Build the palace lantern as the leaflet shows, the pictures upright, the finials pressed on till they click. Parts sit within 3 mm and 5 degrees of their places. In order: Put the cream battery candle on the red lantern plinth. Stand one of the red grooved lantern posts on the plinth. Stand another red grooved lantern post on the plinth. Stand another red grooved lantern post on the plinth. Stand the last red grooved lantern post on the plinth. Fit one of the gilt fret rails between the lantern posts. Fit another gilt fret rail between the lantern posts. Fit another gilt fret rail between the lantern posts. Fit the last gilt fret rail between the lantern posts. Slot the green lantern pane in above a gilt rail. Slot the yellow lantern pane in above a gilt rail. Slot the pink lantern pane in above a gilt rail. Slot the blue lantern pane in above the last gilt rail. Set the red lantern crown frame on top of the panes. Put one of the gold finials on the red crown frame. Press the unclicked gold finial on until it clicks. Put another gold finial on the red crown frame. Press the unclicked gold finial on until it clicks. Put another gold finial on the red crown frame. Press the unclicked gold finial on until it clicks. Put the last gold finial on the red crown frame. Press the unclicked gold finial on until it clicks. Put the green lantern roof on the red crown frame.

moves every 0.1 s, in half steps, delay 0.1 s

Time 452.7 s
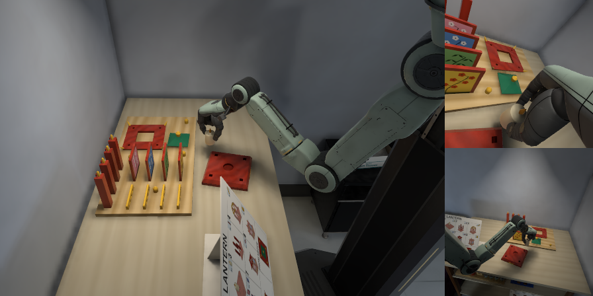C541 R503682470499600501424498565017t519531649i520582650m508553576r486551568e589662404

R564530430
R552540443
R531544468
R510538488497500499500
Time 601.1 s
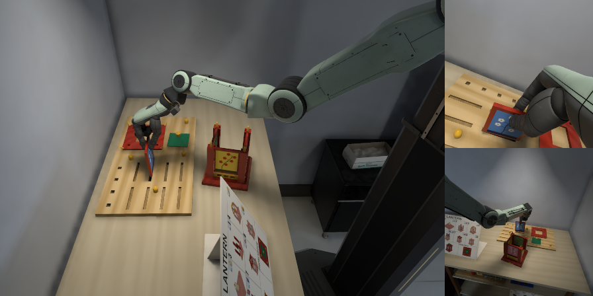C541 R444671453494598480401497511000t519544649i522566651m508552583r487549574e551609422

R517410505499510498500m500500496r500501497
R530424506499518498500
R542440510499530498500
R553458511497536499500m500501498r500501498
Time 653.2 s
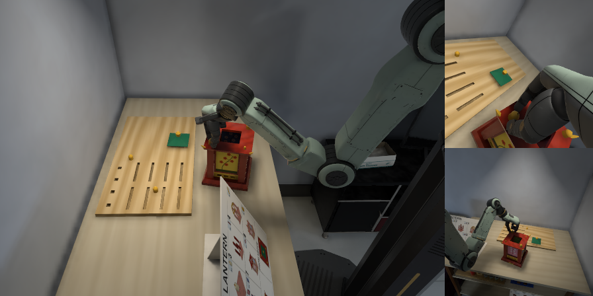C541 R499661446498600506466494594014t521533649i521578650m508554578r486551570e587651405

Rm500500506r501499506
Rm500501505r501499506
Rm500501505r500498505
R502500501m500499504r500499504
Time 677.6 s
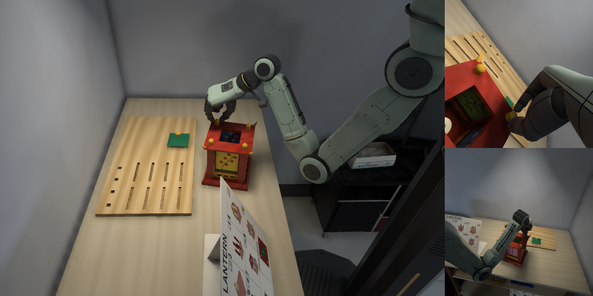C541 R503661474489596527401492491003t519540649i521572650m508553590r487549579e584668425

R500508500t500502499i500498499
R500512500t501506498i501494498m500500498r500500499
R500516500m500500496r500500497
R499516502t502505499r500500496
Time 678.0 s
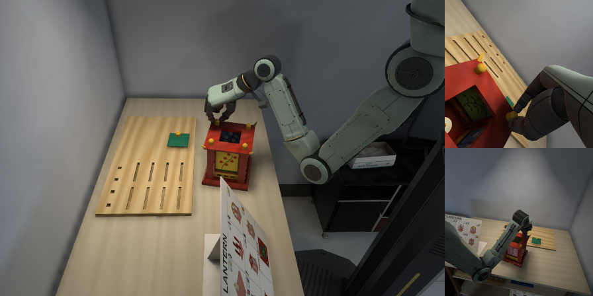C541 R503661473489595528401491491001t518541648i521571650m508553588r487549578e585668424

R499518502m500500497
Rm500500498r500500498
hold
hold
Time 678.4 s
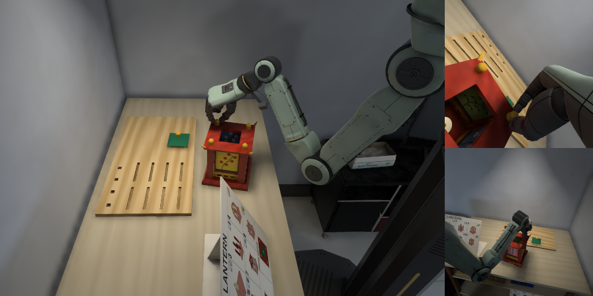C541 R503662474489595528401491491002t518541648i522571650m508553585r487549575e585668424

R497498501t501502499i500497499
R498478503t500501500i500499500
R495464518497496498500t500499500i500501500
R492460535495490497500i500504500m500500501r500500501
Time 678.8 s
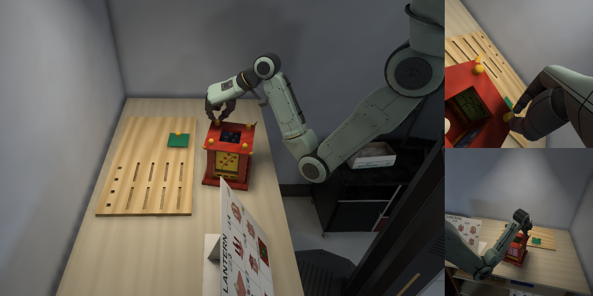C541 R503658475489596526401492490001t519541648i522570650m508553584r487549575e581666428

R482480561492484498500t500494500i499507500m500500503r500500503
R471502580489478496500t500491500i498509500r500500504
R462518577487476495500t500489500i498510500m500500503
R457524561489478496500t501493500m500500502r500500502
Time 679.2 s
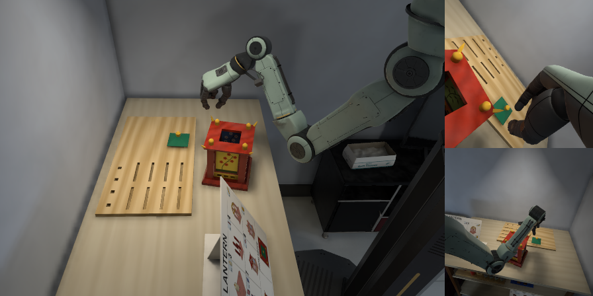C541 R495658492490598515404494473017t519531648i520581650m508553588r487549578e573657443

R454526550491478495500m500500502
R448524535491478495500
R442524525491480495500
R438526520493482496500
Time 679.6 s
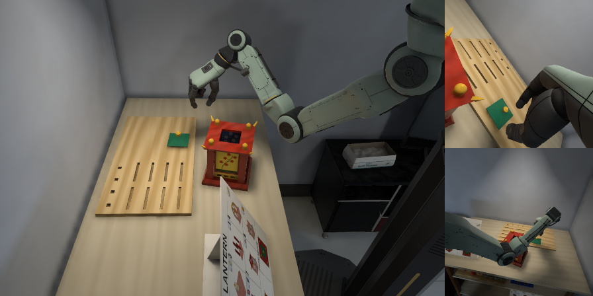C541 R484664499493600506410496458020t520529648i520583650m508553590r487549579e565647454

R438530509494482494500
R439532498496484495500
R440534496495486497500
R447550493497488498500
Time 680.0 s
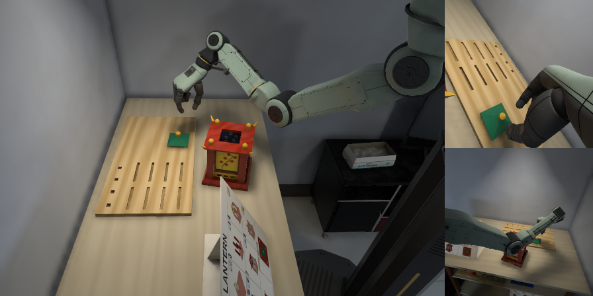C541 R472670499496600500415497448020t520529648i520583650m508553590r487549579e555636459

R457570492498490499500
R468576491498492499500
R484564496
R497546498
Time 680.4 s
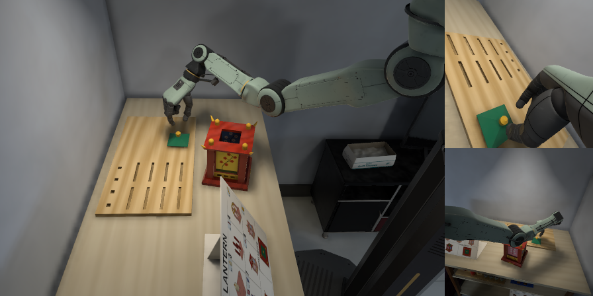C541 R465685498498600498418497443020t520529648i520583650m508553590r487549579e550630460

R499522497
hold
hold
R500500500
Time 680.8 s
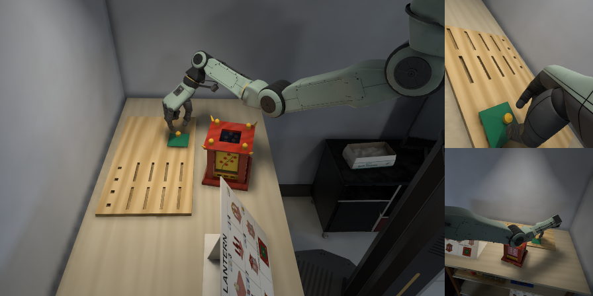C541 R465688498497600499418497443020t520529648i520583650m508553590r487549579e550631460

R498512499t500502500i500497500
R493536496t500504500i501496500
R492546493501500498500i501496500
R495538497i501496500
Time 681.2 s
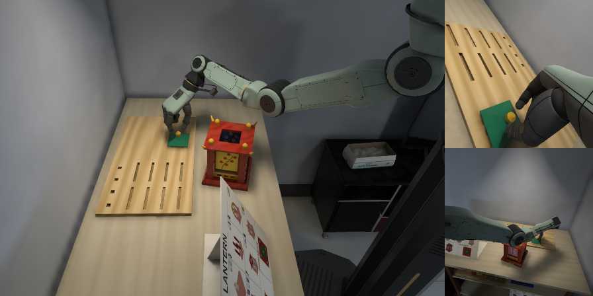C541 R464694497498600499418498443015t520532648i521580650m508553590r487549579e549630460

R498524499t500502500i500496500
R502510501t500503500i500496500
Ri500496500
Rt499503500i500495500
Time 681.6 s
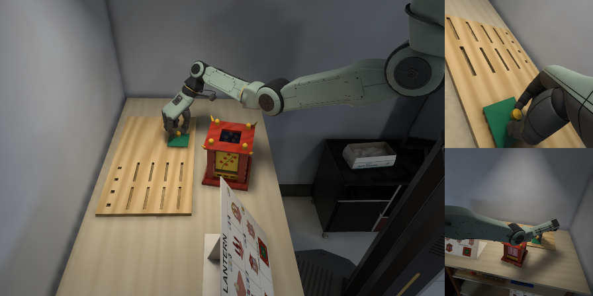C541 R464697497498600499418498443010t520535648i521576650m508553590r487549579e549629460

Rt499503500i500495500
Ri501495500
Rt500498501i501494500
R500504500t501501500i501496499
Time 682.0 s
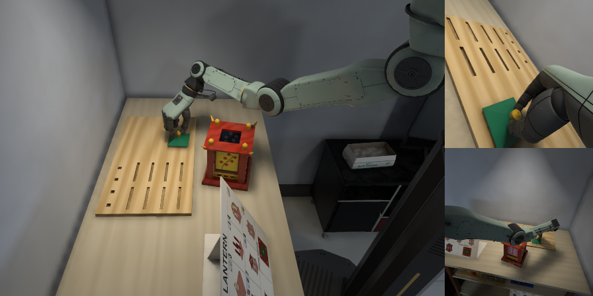C541 R464697497498600499418498443008t519536649i521573651m508553590r487549579e549629460

Rt501506499i501493498m500500498r500500499
Rt501512497i501490496m500499496r500500496
Rt501513497i502488496
Rt501513496i502488496m500500496r500500497
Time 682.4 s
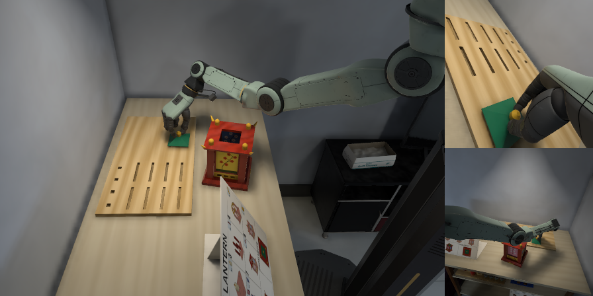C541 R464697497498600499418498443006t520537649i521571650m508552586r487549576e549629460

Rt501513497m500500496r500500497
Rt501512497m500500496r500500497
Rm500500496r500500497
Rm500500496r500501497
